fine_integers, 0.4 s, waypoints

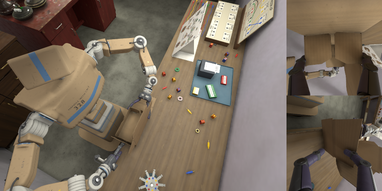R 437 -179 917, 6 75 -66, 6 66 75, 51, tips 0 -34 146, 0 34 147. L 423 78 862, 0 -93 -38, 100 0 0, 126, tips 0 76 145, 0 -79 143. Base. Camera 604 -187 1785, -20 39 -90, 91 41 -3
43664,-17927,91730,1236,28325,12743,5122,0,-3420,14598,0,3362,14730,42324,7806,86182,14906,14849,-9977,12610,0,7619,14483,0,-7945,14314,0,0,0

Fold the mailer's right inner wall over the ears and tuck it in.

43669,-17930,91723,1238,28329,12727,5195,0,-3387,14647,0,3380,14628,42171,7713,85540,14930,14845,-10045,12404,0,5661,15094,0,-4890,15239,5,5,-3
